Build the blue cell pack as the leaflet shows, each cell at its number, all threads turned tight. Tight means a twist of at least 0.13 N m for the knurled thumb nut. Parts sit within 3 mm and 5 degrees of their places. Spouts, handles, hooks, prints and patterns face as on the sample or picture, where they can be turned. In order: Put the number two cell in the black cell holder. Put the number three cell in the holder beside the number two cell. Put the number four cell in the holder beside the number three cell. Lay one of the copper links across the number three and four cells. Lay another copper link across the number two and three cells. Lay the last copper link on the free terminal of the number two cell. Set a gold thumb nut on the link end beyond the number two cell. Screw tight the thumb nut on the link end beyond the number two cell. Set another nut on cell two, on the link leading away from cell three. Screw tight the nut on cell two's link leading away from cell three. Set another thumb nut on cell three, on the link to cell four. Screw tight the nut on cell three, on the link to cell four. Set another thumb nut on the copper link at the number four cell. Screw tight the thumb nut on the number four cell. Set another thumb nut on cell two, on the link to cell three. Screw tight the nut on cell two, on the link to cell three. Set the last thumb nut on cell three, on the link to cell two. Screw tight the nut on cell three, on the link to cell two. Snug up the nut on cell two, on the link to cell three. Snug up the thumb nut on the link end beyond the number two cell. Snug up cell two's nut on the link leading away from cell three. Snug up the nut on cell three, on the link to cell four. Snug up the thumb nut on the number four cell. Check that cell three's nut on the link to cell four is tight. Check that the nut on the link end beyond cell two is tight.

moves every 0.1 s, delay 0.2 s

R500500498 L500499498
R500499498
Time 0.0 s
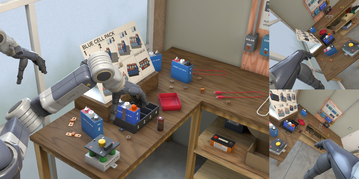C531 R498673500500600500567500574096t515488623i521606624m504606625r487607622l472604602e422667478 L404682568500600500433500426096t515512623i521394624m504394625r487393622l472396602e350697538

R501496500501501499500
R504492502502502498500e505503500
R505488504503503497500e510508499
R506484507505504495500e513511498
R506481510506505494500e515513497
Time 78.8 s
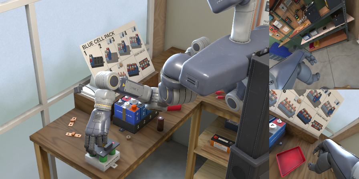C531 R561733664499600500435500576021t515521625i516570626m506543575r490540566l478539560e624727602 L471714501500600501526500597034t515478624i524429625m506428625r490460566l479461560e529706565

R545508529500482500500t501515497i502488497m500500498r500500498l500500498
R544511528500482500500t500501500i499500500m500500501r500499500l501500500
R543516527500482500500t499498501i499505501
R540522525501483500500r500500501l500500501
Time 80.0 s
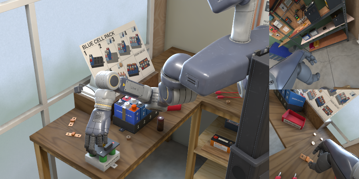C531 R601757691500600499402500521016t515524625i515568625m506543575r490540566l478539559e637719615 L471714501500600500526500597034t515478624i524429625m506428625r490460566l479461560e529706565

L500500499
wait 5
R499499498
hold
hold
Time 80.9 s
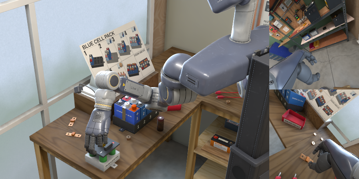C531 R601757691500600500402500521016t515524625i515568625m506543575r490540566l478539559e637719615 L471714501500600500526500597034t515478624i524429625m506428625r490460566l479461560e529706565

hold
R500504499
R499511499
R499516498
R500518498501500500500
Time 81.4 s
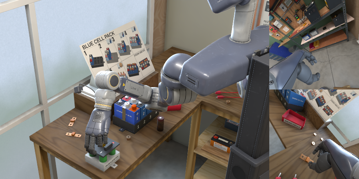C531 R601757691500600500402500521016t515524625i515568625m506543575r490540566l478539559e637719615 L471714501500600500526500597034t515478624i524429625m506428625r490460566l479461560e529706565

R500515499
R500511499
R500508499
R500506499
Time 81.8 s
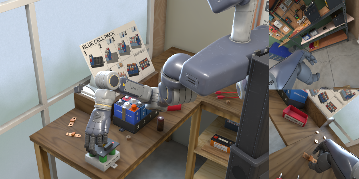C531 R600765690500600500402500521016t515524625i515568625m506543575r490540566l478539559e636720613 L471714501500600500526500597034t515478624i524429625m506428625r490460566l479461560e529706565

hold
hold
hold
Rt500507500i500495500
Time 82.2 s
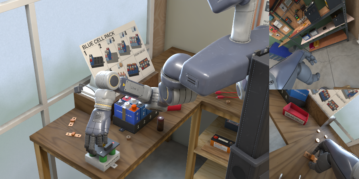C531 R600768691500600500402500521016t515524625i515568625m506543575r490540566l478539559e636721613 L471714501500600500526500597034t515478624i524429625m506428625r490460566l479461560e529706565

hold
Ri500495500
Rt500506500i500495500
Rt500501500i500495500
Rt500504499i500496499m500500499
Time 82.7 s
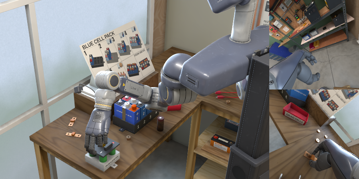C531 R600768690500600500402500521008t515530625i515564626m506543575r490540566l478539559e636721613 L471714501500600500526500597034t515478624i524429625m506428625r490460566l479461560e529706565

Rt501508497i501493497m500500497r500500498l501500498
Rt502513496i502490496r500500497
Rt501512496m500500497l501501497
Ri502489497m500500497r500500497
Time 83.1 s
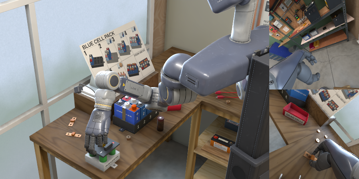C531 R600768690500600500402500521007t515531624i515562625m506544573r490540565l479539559e636721613 L471714501500600500526500597034t515478624i524429625m506428625r490460566l479461560e529706565

Rm500500497r500500497l501500498
Rm500500497l500500498
Rm500500497r500500497l500500498
R500497499e504498502
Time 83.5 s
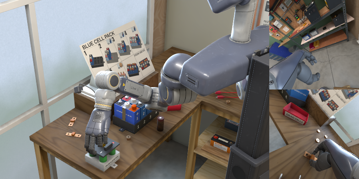C531 R600768690500600500402500521006t515532624i516562625m506544569r490540561l479540556e636721613 L471714501500600500526500597034t515478624i524429625m506428625r490460566l479461560e529706565

R500494499m500500497r500501497l500501498
R501489499
R500484499m500500497l500501498
R499476498r499501498l500501498
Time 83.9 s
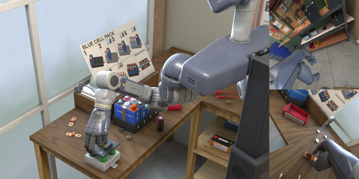C531 R600766690500600500402500521006t515532624i516562625m507544566r490540558l479540553e637720613 L471714501500600500526500597034t515478624i524429625m506428625r490460566l479461560e529706565

R497466496500501500500
R493458492500502500500m500501499
R486453486500504500500m500501499r500502499
R478456478500505500500
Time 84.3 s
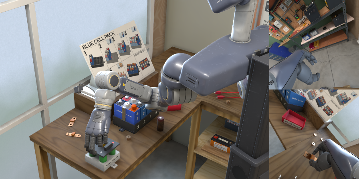C531 R599754690500600501402500522006t515532624i516562625m507544564r490541556l478542551e637720614 L471714501500600500526500597034t515478624i524429625m506428625r490460566l479461560e529706565

R471463471499505500500
R466471466499505500500
R463479463500505500500
R461486462500506500500
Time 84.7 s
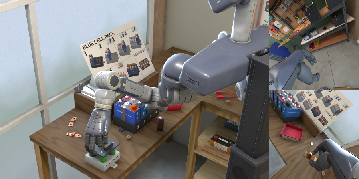C531 R589737680500600500404500529006t515532624i516562625m507545563r490543556l478542551e635722612 L471714501500600500526500597034t515478624i524429625m506428625r490460566l479461560e529706565

R459489463499506500500
R458489465499505500500
R456490467500505500500
R454490470500506501500
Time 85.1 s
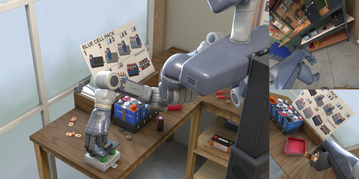C531 R572731664500600500407500537006t515532624i516562625m507545563r490543556l478542551e630725606 L471714501500600500526500597034t515478624i524429625m506428625r490460566l479461560e529706565

R452489472500506501500e485496507
R452489475500505500500e482493513
R451490478500505500500e477490515
R449490480500506501500
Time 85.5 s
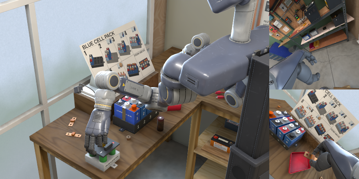C531 R551726651500600500410500544006t515532624i516562625m507545563r490543556l478542551e623725606 L471714501500600500526500597034t515478624i524429625m506428625r490460566l479461560e529706565

R448490482500506501500
R448493483500506500500t502510497
R447496484500506500500
R452502486500505501500
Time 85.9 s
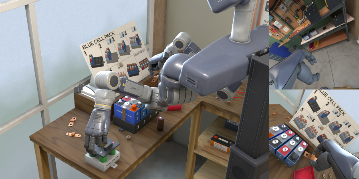C531 R529723643500600500414500552006t515532624i516562625m507545563r490543556l478542551e611720612 L471714501500600500526500597034t515478624i524429625m506428625r490460566l479461560e529706565

R462511488500504501500
R475516492501504501500
R489517496
R498512499500501501500
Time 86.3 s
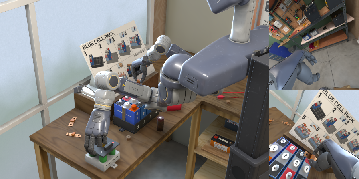C531 R509725637501600500418501558006t516532624i516562625m507545563r490543556l478542551e598714614 L471714501500600500526500597034t515478624i524429625m506428625r490460566l479461560e529706565

R502505500
hold
hold
hold
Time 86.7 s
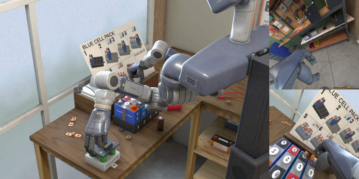C531 R508730637500600500419500559006t516532624i516562625m507545563r490543556l478542551e597715612 L471714501500600500526500597034t515478624i524429625m506428625r490460566l479461560e529706565

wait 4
R501500500
hold
R502500500
hold
hold
hold
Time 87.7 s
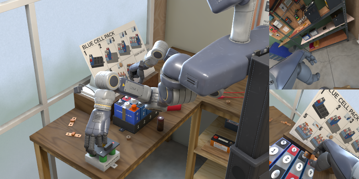C531 R508730637500600500419500559006t516532624i516562625m507545563r490543556l478542551e598715612 L471714501500600500526500597034t515478624i524429625m506428625r490460566l479461560e529706565

R501500499
R501502500
R501504500
R501505500500499500500
R501506499
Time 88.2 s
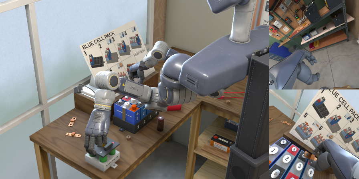C531 R508731637500600500419500559006t516532624i516562625m507545563r490543556l478542551e598716612 L471714501500600500526500597034t515478624i524429625m506428625r490460566l479461560e529706565

R501507499
R501507500
R501506500
R501504499
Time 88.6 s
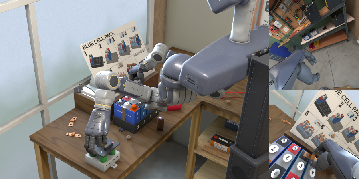C531 R508733637500600500419500558006t516532624i516562625m507545563r490543556l478542551e599717611 L471714501500600500526500597034t515478624i524429625m506428625r490460566l479461560e529706565

R501502499
R501501499
hold
hold
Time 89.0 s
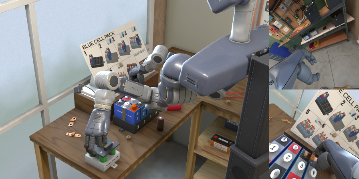C531 R508735637500600500419500559006t516532624i516562625m507545563r490543556l478542551e599717610 L471714501500600500526500597034t515478624i524429625m506428625r490460566l479461560e529706565

Rt501508498i501491497
Rt500503499i500497499
Rt500499500i500501500
Rt500498500i500502500
Rt500497500i500503500
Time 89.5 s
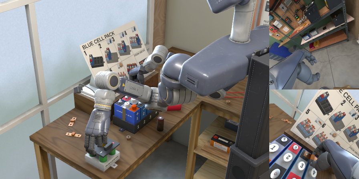C531 R508736637500600500419500559007t516532624i516562625m507545563r490543556l478542551e599717610 L471714501500600500526500597034t515478624i524429625m506428625r490460566l479461560e529706565

Rt500496500i500504500
Rt500496500i500504500m500499505r500498504l501498502
Rt500496500m500498507r500499504l501498506
Rm500498508r500498507l500499504
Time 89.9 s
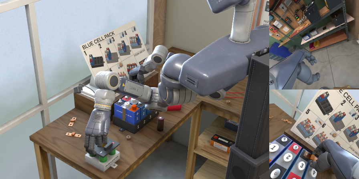C531 R508736637500600500419500559012t515529624i516566625m507545563r490543556l478542551e599717610 L471714501500600500526500597034t515478624i524429625m506428625r490460566l479461560e529706565

Rm500500506l500499503
Rm500500502r500500504l500500502
Rm500500502r500500502
R501498500m500500502r500500502l500500502
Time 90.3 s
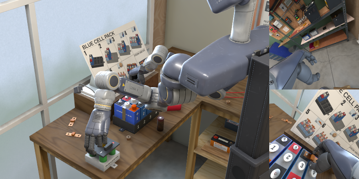C531 R508736637500600500419500559016t515525624i516569625m507543571r490541562l478540556e599717610 L471714501500600500526500597034t515478624i524429625m506428625r490460566l479461560e529706565

R501496500l500500502
R501494499r500500502
R501489499
R502485500l501500501
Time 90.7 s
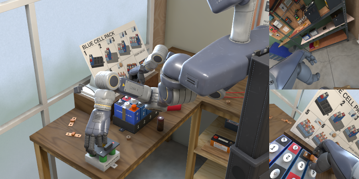C531 R508735637500600500419500559016t515525624i516569625m507543574r490541565l478539558e599717610 L471714501500600500526500597034t515478624i524429625m506428625r490460566l479461560e529706565

R504479505r500499500
R509476511500502500500e498490512
R517478523500505500500e503491514
R524484535500509500500
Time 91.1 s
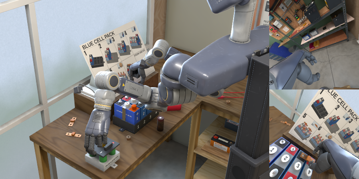C531 R508729638500600500419500559016t515525624i516569625m507543574r490541566l479539559e598715612 L471714501500600500526500597034t515478624i524429625m506428625r490460566l479461560e529706565

R528490542500511500500
R530494543500511500500
R531498543500511500500
R530500543500511500500
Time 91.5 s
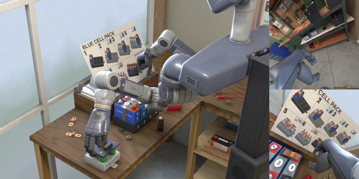C531 R519722654500600500428500569016t515525624i516569625m507543574r490540566l479539560e601713617 L471714501500600500526500597034t515478624i524429625m506428625r490460566l479461560e529706565

R531501542501511500500
R532501541501512499500
R535503539500512499500
R537504537500511500500e515498507
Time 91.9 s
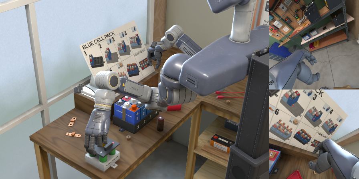C531 R532722673500600500440500580016t515525624i516569625m507543574r490540566l479539560e606712620 L471714501500600500526500597034t515478624i524429625m506428625r490460566l479461560e529706565

R540506532501511500500e517501504
R541508527501511500500e516504501
R539509519500510500500
R534508511500508500500
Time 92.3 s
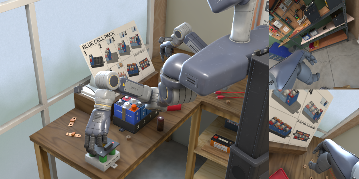C531 R546724687500600500453500588016t515525624i516569625m507543574r490540566l479539560e612712623 L471714501500600500526500597034t515478624i524429625m506428625r490460566l479461560e529706565

R524507504500506500500
R516505501501504500500
R508502499
hold
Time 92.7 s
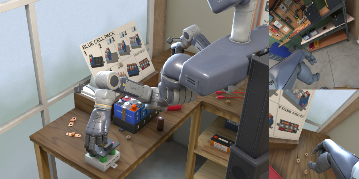C531 R561728694500600500465500594016t515525624i516569625m507543574r490540566l479539560e617715621 L471714501500600500526500597034t515478624i524429625m506428625r490460566l479461560e529706565

R500499499
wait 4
R500499498
hold
hold
hold
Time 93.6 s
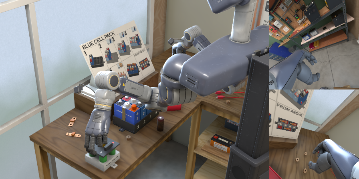C531 R562728693500600501466500594016t515525624i516569625m507543574r490540566l479539560e618716620 L471714501500600500526500597034t515478624i524429625m506428625r490460566l479461560e529706565

hold
L497499501501501501500
L491496503502503503500e496500499
L485494506503505505500e493501498
L480491510504508507500e491501497
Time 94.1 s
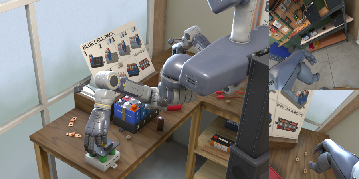C531 R562728693500600501466500594016t515525624i516569625m507543574r490540566l479539560e618716620 L470714502499600501527499596034t515478624i524429625m506428625r490460566l479461560e529706566

L474487514505510509500e488500496
L469483516506512510500e484500495
L466478519506514512500e482500493
L463472522505517514500e480500492
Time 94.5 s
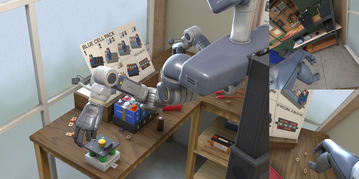C531 R562728693500600501466500594016t515525624i516569625m507543574r490540566l479539560e618716620 L459709507488599508539497592034t515478624i524429625m506428625r490460566l479461560e524706564

L462466526504520515500e478500490
L463461529503522516500e477500488
L466457532501523517500e476501485
L470454535499525518500e475501483
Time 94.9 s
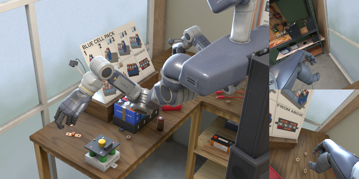C531 R562728693500600501466500594016t515525624i516569625m507543574r490540566l479539560e618716619 L442696518473594520563502578034t515478624i524429625m506428625r490460566l479461560e515706561

L475453537497527518500e474500480
L481454540495529517500e474500477
L487457542492530516500e473499474
L494462543489530515500e474499471
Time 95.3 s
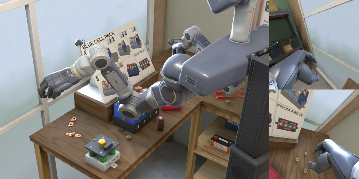C531 R562728693500600500466500594016t515525624i516569625m507543574r490540566l479539560e618716620 L430678532461587529582519553034t515478624i524429625m506428625r490460566l479461560e504705553

L500468543488531514500e475498469
L505476542487531512500e476497467
L509484539486529510500e477495465
L511492535485527508500e479493464
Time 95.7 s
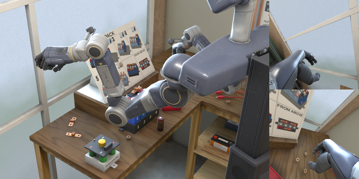C531 R562728693500600501466500594016t515525624i516569625m507543574r490540566l479539560e618716620 L426661554457584534589545502034t515478624i524429625m506428625r490460566l479461560e492704541

L512500531485525505500e481492463
L512508525486522502500e483491462
L512516518486520499500e485489461
L512523512486519497500e489490462
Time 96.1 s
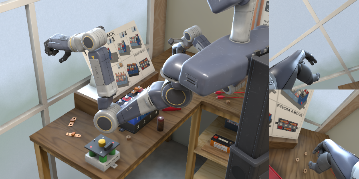C531 R562728693500600501466499594016t515525624i516569625m507543574r490540566l479539560e618716620 L431659569462587530577548458034t515478624i524429625m506428625r490460566l479461560e483701526

L512527507487517495500e492490464
L512530501488514493500e494490466
L512531496488512491500e496490468
L511530493490510490500e498491471
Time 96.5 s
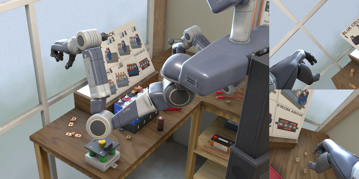C531 R562728693500600501466500594016t515525624i516569625m507543574r490540566l479539560e618716619 L436670573473595519564532430034t515478624i524429625m506428625r490460566l479461560e478697509

L510528491491508490500e499492474
L509525490493507491500e500493478
L508520489494505492500e501494482
L507516490495503493500e501494486
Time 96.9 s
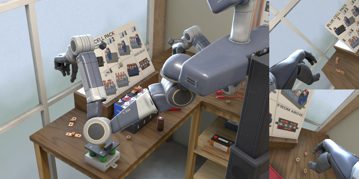C531 R562728693500600501466500594016t515525624i516569625m507543574r490540566l479539560e618716619 L441684569489599507557512418034t515478624i524429625m506428625r490460566l479461560e477693496

L506512492497502494500e501495489
R501500500 L504508495498502496500e500496493
L503504497
hold
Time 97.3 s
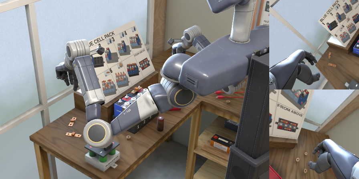C531 R562728693500600501466500594016t515525624i516569625m507543574r490540566l479539560e618716619 L444690566499600501553501415034t515478624i524429625m506428625r490460566l479461560e477691489

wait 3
Lt500500501i500499500
Lt500506502i499492502m499507497
Lt499517502i496480502m499521482
Lt500528500i494473500m499525465
Lt500528497i493474496m500520458
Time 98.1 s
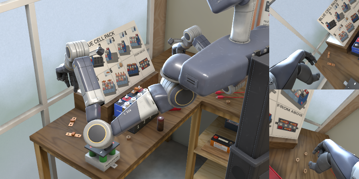C531 R562728693500600501466500594016t515525624i516569625m507543574r490540566l479539560e618716620 L444691565500600500553500415036t515479625i524427626m506430625r490460566l479461560e477691488

Li497484496
Li497493498m501501485
Lm501500493
hold
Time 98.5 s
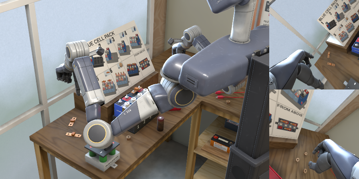C531 R562728693500600501466500594016t515525624i516569625m507543574r490540566l479539560e618716620 L444691565500600500553500415066t515509624i517399625m506456582r490460566l479461560e477691488

Lt500497501i499504501
L500504502500502500500t500484502i499514502
L499512505500504500500t500483501i499517501
L497524511500508500500i500513500
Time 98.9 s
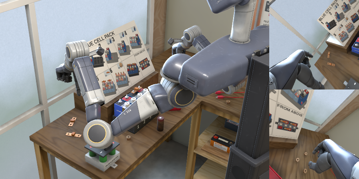C531 R562728693500600501466500594016t515525624i516569625m507543574r490540566l479539560e618716620 L444691565500600500553500415071t515511623i515395624m506456575r490460566l479461560e477691488

L495534517500513500500t500490500i500510500
L494542520500516500500t500486500i500512500
L493545521500516500500t500485500i500512500
L493546520501516501500t500488500i500512500e505511511
